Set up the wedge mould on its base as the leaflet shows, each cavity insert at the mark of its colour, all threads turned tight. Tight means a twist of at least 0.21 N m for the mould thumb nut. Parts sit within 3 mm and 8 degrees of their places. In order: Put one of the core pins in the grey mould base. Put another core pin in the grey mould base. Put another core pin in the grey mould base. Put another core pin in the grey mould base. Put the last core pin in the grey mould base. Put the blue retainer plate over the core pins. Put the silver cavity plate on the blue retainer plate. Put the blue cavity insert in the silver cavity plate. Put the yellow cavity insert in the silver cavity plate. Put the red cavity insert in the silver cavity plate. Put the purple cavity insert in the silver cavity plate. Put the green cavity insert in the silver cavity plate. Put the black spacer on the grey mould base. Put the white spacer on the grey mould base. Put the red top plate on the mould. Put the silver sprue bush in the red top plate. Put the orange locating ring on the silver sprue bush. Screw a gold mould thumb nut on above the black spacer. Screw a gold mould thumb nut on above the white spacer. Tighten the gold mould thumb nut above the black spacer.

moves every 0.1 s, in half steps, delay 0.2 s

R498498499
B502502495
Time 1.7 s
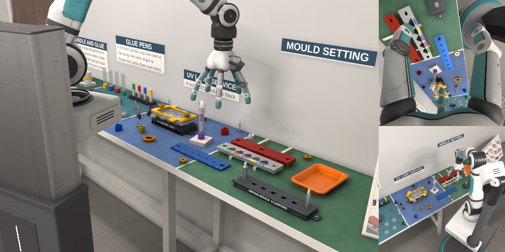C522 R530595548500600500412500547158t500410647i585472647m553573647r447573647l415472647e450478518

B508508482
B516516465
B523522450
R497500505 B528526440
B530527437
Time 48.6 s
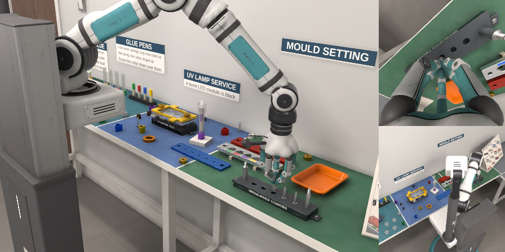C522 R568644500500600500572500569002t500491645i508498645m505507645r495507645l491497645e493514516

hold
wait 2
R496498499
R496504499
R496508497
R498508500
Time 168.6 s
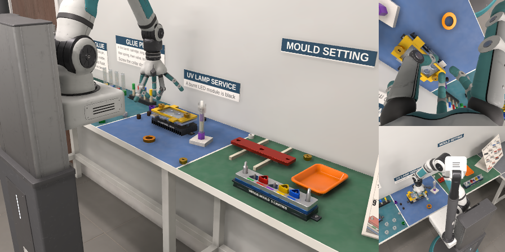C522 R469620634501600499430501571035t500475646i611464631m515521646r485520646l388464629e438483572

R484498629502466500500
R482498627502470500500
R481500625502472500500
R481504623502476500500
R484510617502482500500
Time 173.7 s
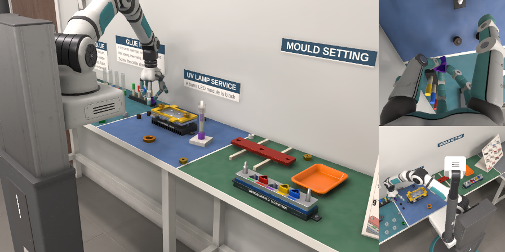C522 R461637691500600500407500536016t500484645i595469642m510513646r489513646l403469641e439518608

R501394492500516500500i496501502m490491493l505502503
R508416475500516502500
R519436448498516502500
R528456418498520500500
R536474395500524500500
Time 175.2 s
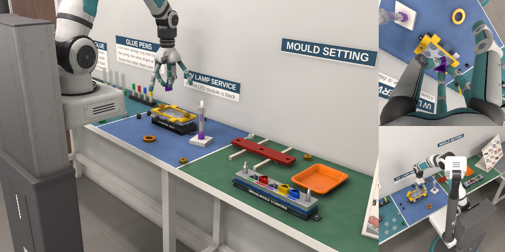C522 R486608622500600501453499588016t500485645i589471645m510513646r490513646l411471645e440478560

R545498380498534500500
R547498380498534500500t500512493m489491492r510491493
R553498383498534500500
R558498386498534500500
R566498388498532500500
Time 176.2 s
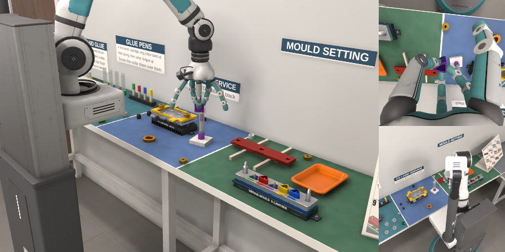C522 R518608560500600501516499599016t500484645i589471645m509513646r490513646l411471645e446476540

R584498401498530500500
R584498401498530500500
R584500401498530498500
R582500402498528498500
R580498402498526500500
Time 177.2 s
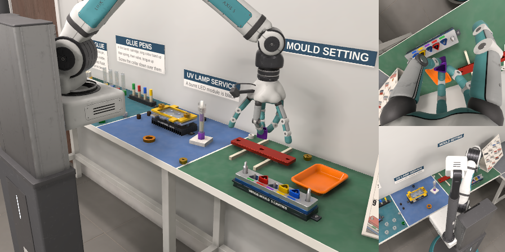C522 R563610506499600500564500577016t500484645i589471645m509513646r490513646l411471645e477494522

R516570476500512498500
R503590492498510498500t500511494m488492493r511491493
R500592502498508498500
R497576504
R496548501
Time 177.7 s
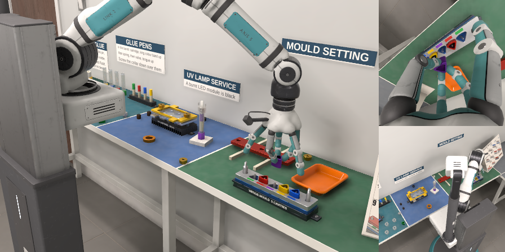C522 R568631500500600500572500569016t500484645i589471645m509513646r489513646l411471645e489507517

R496518499
hold
hold
hold
hold
R498498502
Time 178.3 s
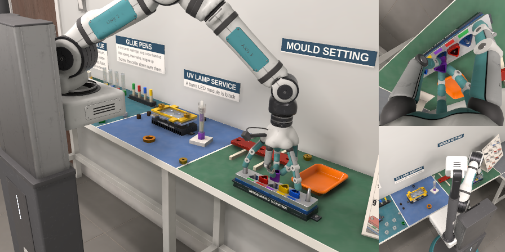C522 R568637500500600500572500569016t500485645i589471645m509513646r489513646l411471645e491511517

R495498503
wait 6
Rm488491492r512491492
hold
R496498501
R495502503500502500500
R495506503
R496508501
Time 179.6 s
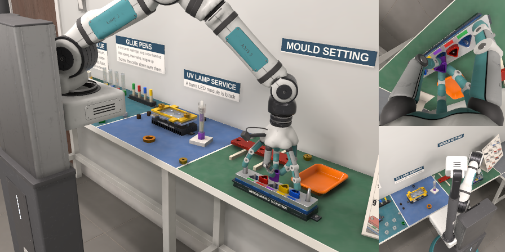C522 R568638500500600500573500568016t500485645i589471645m509513646r490513646l411471645e491510517

R498508500
R498508500
R498508500
R496508499
R496508499
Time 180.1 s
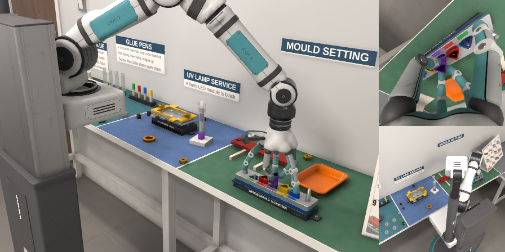C522 R568641500500600500573500568016t500485645i589471645m509513646r490513646l411471645e492512517

R498508500
R498508500
R498508502
R498508502
R496510499
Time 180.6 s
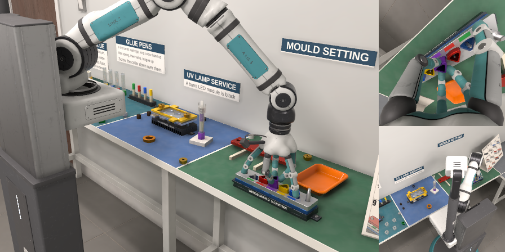C522 R568644500500600500573500568016t500485645i589471645m509513646r490514646l411471645e493514517

R496506499
hold
hold
Rt500508496m490492494r510492494
Rt500503499m496497498r504497498
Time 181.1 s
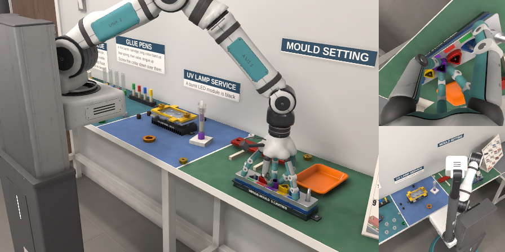C522 R568646500500600500573500568016t500485645i589471645m509513646r490514646l411471645e493515517

Rt500499500m500501500r500501500
hold
Rm500501499r500501499
Rt500499499
Rt500497500m501502500r499502500
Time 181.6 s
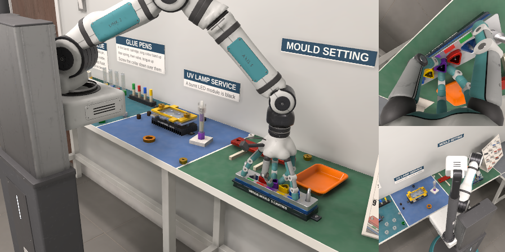C522 R568646500500600500573500568020t500483646i589471645m511515647r488515647l411471645e493515517

Rt500493500i507498497m504507500r496506500l493498496
Rt500493501i513496492m505507500r496506500l487496492
Ri514495491m504505500l487496492
Rt500497501i512496491l487496491
Ri511497492l489496492
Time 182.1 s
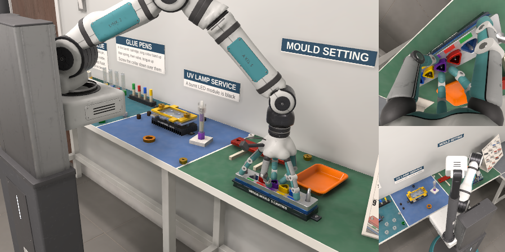C522 R568646500500600500573500568035t500475646i600467639m515521646r485521646l400468639e493515517

Ri509497493l491497492
R498482502l494498495
R496464501
R484448511i501500499l497499497
R467440527l498499498
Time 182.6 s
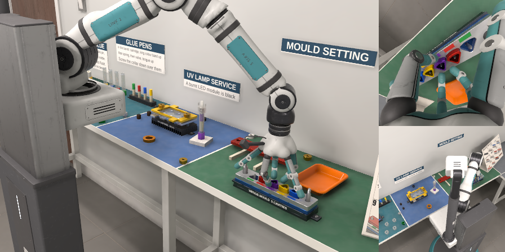C522 R568642500500600500573500568037t500474647i612463630m515522646r484521646l389464631e492512517

R443446551
R419462571
R406480583i502499498
R402490585
R402496587
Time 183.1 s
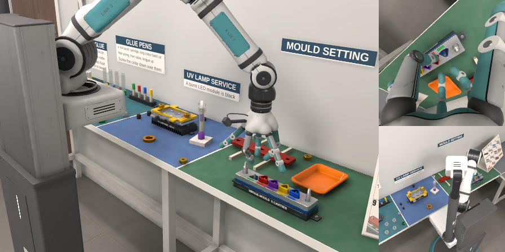C522 R551631516501600500573500568037t500474647i611464631m515522646r484521646l387463629e479495525

R402498587i501500499
R402498587
R402498587
R404500587
R405500589i502499498
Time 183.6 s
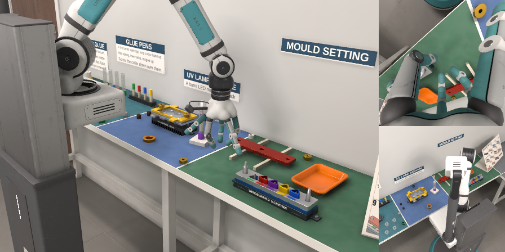C522 R524630540501600499573500568037t500474647i611464631m516522646r484521646l387463629e465484536

R411498592
R416498597
R422498602i501500499
R427498607
R428500609
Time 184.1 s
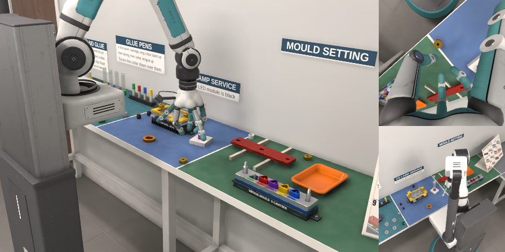C522 R500630566501600499573500568037t500474647i613463629m516522646r484521646l387463629e453479547

R428500609
R422498602
R414498597
R405498589
R399500582
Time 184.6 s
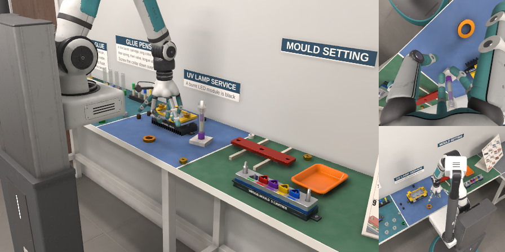C522 R478630595501600499573500568037t500474647i612464630m516522646r484521646l387463629e443479559

R392498573
R390498564504498503500
R386498560
R384498559
R388498564
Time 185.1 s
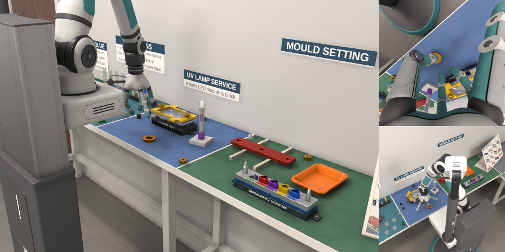C522 R448631614501600500573500569037t500474647i612464630m516522646r484521646l387463629e431479567

R390500570
R396502575
R404504577
R426510562
R452514544
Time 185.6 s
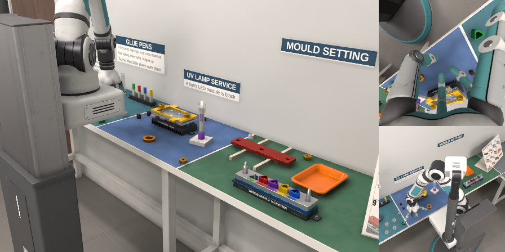C522 R419631633501600500573499569037t500474647i612464630m516522646r484521646l387463629e419483577

R476510524
hold
hold
hold
hold
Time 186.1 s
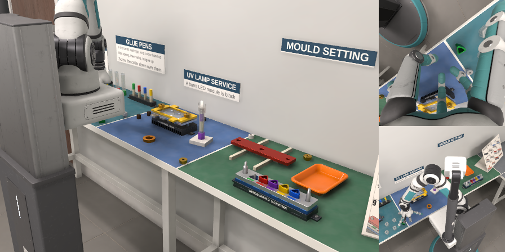C522 R412633639500600500572500569037t500474647i612464630m516522646r484521646l387463629e416486582

hold
R502500498
hold
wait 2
R495502517500532502500r500501500
R490506537499564506500t500504498i500500499m498497499r501498499l501500501
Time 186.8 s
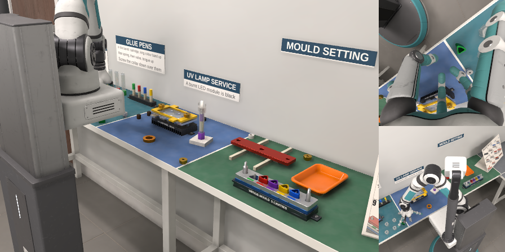C522 R412634639500600500572500569037t500474647i612464630m516522646r484521646l387463629e416486582

R489508541499580506500t500501500i501499499m499499500r500500501l500501500
R490510537501584506500t500502499r500499500l501500500
R490518533503586507500t500504499i501500499m498497499r502497499l501500501
R493528531503582505500t500499500i502500498m501500500r501499500l497499497
R494540521504558503500t500498501m501500500l496499496
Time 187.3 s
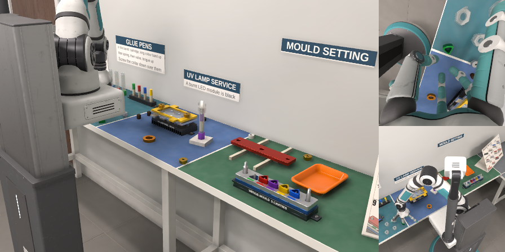C522 R409637650495600502600505503033t500477646i611464631m514520646r485521646l390464632e416492589

R496544510504530503500l497499497
R498530502
Rl497499497
R500500498
hold
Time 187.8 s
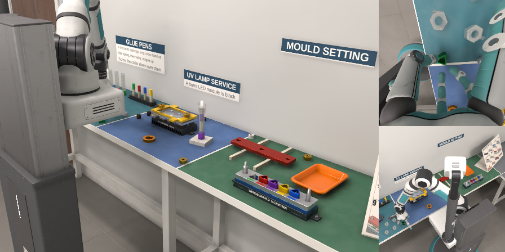C522 R408646654494600505596507475034t500475646i613464629m515520646r485520646l389464631e415497595

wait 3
R498518498500496498500
R498536498500490498500
R500532498
R500520498
R500508498
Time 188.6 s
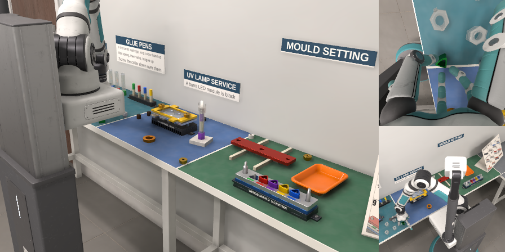C522 R408651654495600504598506479034t500475646i613464629m515520646r485520646l388464630e415501599

hold
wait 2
Rt500501500m499500500r501499500l499500499
Rt500505500m497497500r503496500
hold
Rt500505500m498497500r503496500
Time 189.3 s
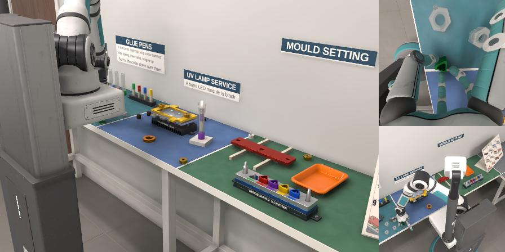C522 R408653654495600505598506479032t500477646i613464629m514520646r486519646l389464631e415502600

Rt500505500m497496500r503496500
Rt500505500r503496500
Rt500505500m497496500r503496500
Rt500501500m500499500r501499500
Rt500505497i498500502m497496497r503496497l499499499
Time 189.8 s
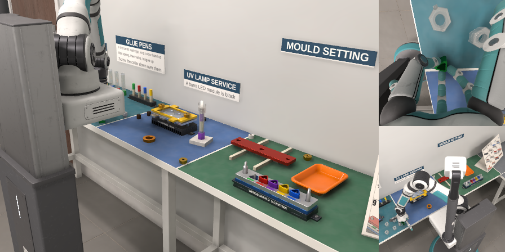C522 R408653654495600505598506479020t500483647i613464629m511515647r489514647l389464631e415502600

Rt500511493i494502505m494492494r506492494l502500501
Rt500515491m491489493r508489492l505502504
Ri494502505l506502505
R500494498i494502505r508490493l506502505
R500480498i494502505m492490493l506502505
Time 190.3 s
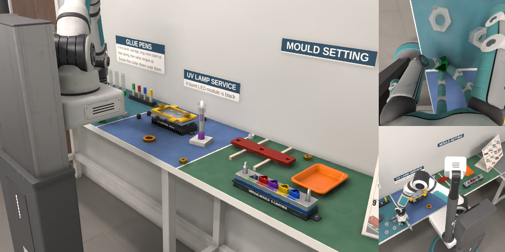C522 R408653654495600505598506479016t500485646i607466634m511514646r490513646l393465635e415502600

R500460498i494502504r509491493l506502504
R500434498500498500500i494502504l506502504
R503414494500494500500i493502504m491490493
R515414482500492500500i493502504l505502503
R530426469500492500500
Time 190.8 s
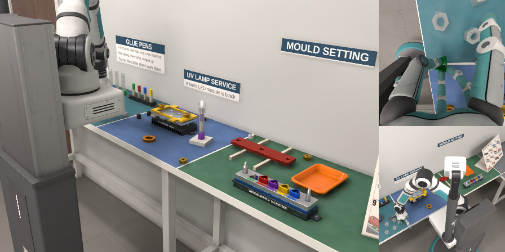C522 R409640654495600505598506481016t500485646i598468641m511514646r490513646l402468641e415494592

R556446445500490500500i495501503l504501502
R580462423498488500500
R592480412498486500500i497501501r510491493l503501501
R595492411500484498500
R595498409500484498500l503501501
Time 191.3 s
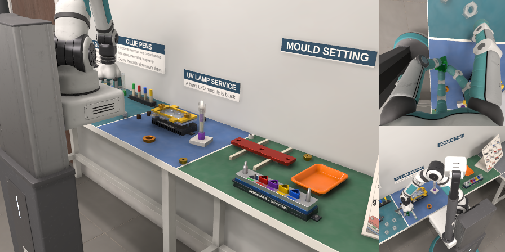C522 R425626638494600504599506492016t500485646i591470645m511514646r490513646l407470644e423482575

R597500409498484500500
R602500414498482500500
R605500419500482498500
R607500421498480498500
R609500423498480498500
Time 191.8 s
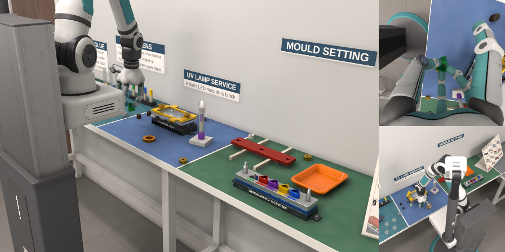C522 R453626614493600504599506508016t500485646i590471645m511514646r490513646l410471644e433478562

R609500421498480498500
R604500416498480498500
R599500409498480498500i499500501m490491493r510492494l501500501
R592500402498480498500
R587500397498480498500
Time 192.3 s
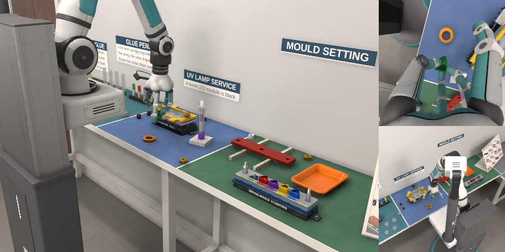C522 R481626592493600503596506527016t500485646i590471645m511514646r490513646l410471645e444478555

R583498395498480498500
R581498394498482500500t500512493r511491493
R583500397498482500500
R588502400498480498500
R592500402498480498500
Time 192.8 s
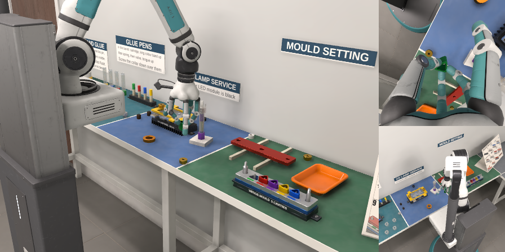C522 R504626564493600502590506544016t500486646i589471646m511514646r490513646l411471645e454480545

R594500405498482500500
R595500407498484500500
R595500407498484498500
R595500407498484498500
R597502409498486498500
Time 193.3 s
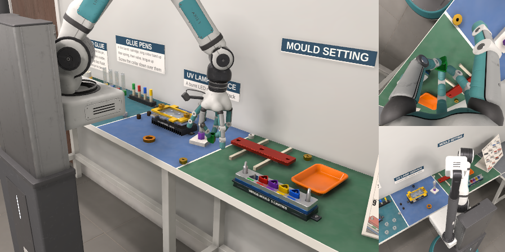C522 R529626538493600501581506559016t500486646i589471646m511514646r490513646l411471645e468486535

R595508411498488500500
R585518419498488500500m489490492r512492492
R571530431498490498500
R544542457498494498500
R520546481
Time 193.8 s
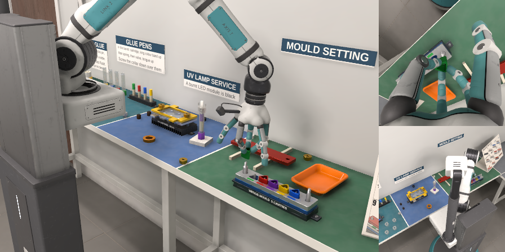C522 R553630515493600499573506568016t500486646i589471646m511514646r490513646l411471645e483499525

R505528495
hold
R496498499
hold
hold
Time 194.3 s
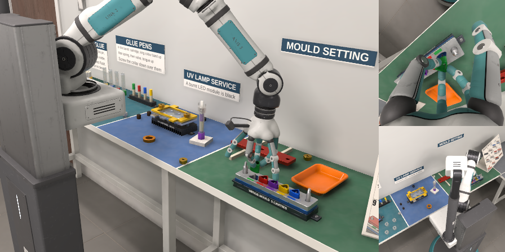C522 R556637513493600499573506569016t500486646i589471646m511514646r490513646l411471645e487504523

R498498502
hold
R495498503
hold
hold
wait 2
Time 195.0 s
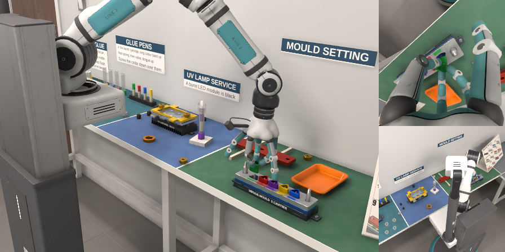C522 R556637513493600499573506568016t500486646i589471646m510514646r490513646l411471645e487504524

hold
hold
Rt500511494m488491492
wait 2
R496502497
R496506497500498500500
R498508498r513493493
R498508500
R498508500
R498508500
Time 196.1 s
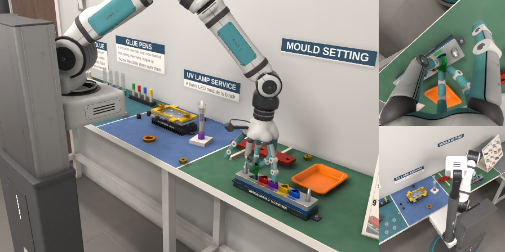C522 R556639513493600499572506569017t500486646i589471646m511514646r490513646l411471645e488505523

R498508500
R496510501
R496510501
R496508499
R498506500
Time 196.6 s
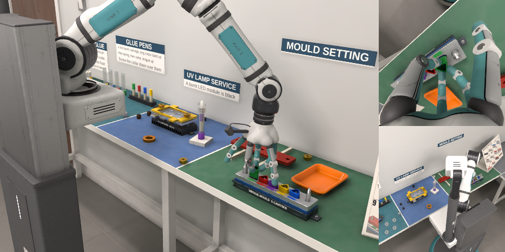C522 R556642513493600499572506569017t500486646i589471646m511515646r491514646l411471645e489507523

R498508500
R498510500
R496508499
hold
hold
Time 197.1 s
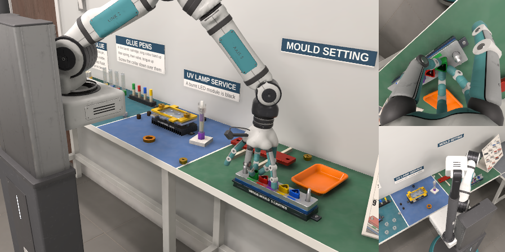C522 R556645513493600499572506569017t500486646i589471646m511515646r491514646l411471645e491509523

hold
Rm487491491
hold
hold
R496496499
hold
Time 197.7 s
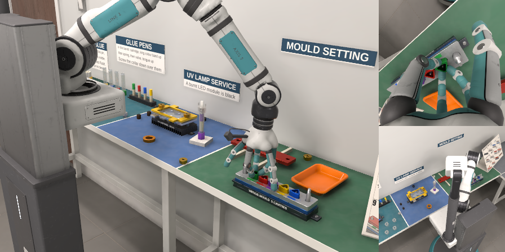C522 R556645513493600499572506569017t500486646i589471646m510515646r490514646l411471645e491509523

hold
R498498500
Rt500509495m490492493r509493494
Rt500503498m496497498r504498498
Rt500499500m500501500r500501500
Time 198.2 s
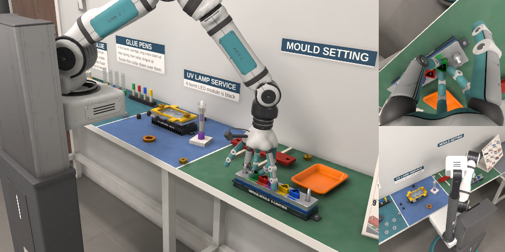C522 R556645513493600499572506569017t500486646i589471646m510515646r490514646l411471645e490509523

hold
Rt500499500m500501500r500501500
hold
Rt500497499m501502499r499502499
Rt500493500i507498496m504505499r496506499l493498496
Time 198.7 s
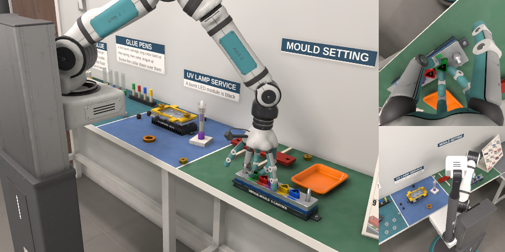C522 R556645513493600499572506569021t500484646i589471646m512516647r489515647l411471645e490509523

Rt500493501i513496492m504506500l487496492
Rt500494501i513496492m503504501r497504501l484495490
R498496500i513496491m501501501l487496491
R498480500i511497492l489497492
R496460499i509497493m499499500l492497493
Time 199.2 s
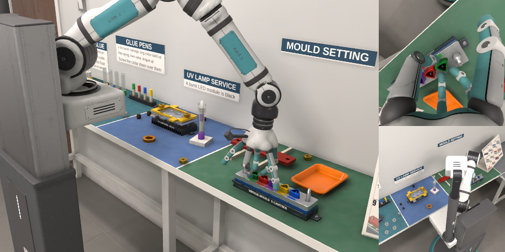C522 R556645513493600499572506569035t500476646i601467639m516522646r485521646l397467637e490509523

R496434499500502498500i507498495
R498408500500506498500
R497396504498508498500
R494398509498508498500i501500499l499500499
R490414535499508496500
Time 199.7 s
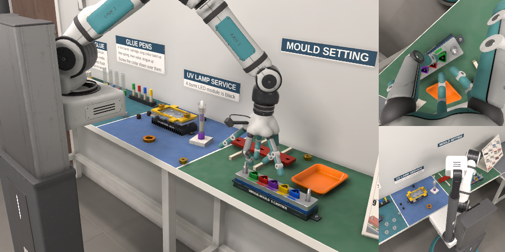C522 R556628513494600499574505567035t500475646i612464630m515521646r485521647l388463630e481498524

R486432567499510496500
R481456598499512496500i502499498
R475476620497514495500
R474488627497516495500
R474494629499516494500
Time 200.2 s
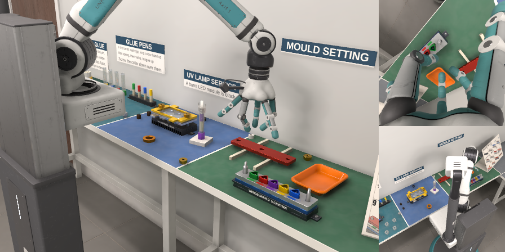C522 R552610530498600497581503559035t500475646i612464630m515521646r485521647l387463629e470488534

R474498627499516494500
R474500627497516495500
R474498627497516495500
R474498627497516493500
R474498627497518493500
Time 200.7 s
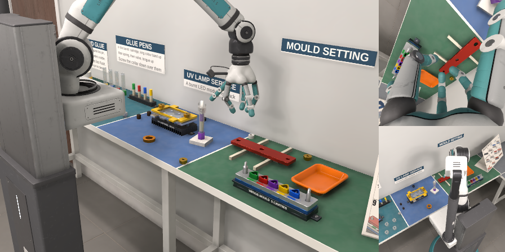C522 R546610566503600493589501546035t500475646i613463629m515521646r485521647l387463629e465486548

R474498627497518493500
R476498628497516495500
R476500628497516495500
R474504625497516495500
R474508625497516495500
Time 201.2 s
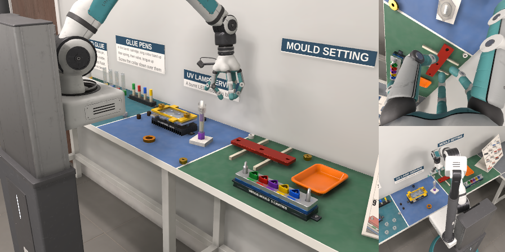C522 R539609601507599487595497531035t500475646i613463629m515521646r485521647l387463629e464491565

R478522614497514495500
R481540598497512495500
R487562565498512498500
R493580531498510498500
R499598508498508498500
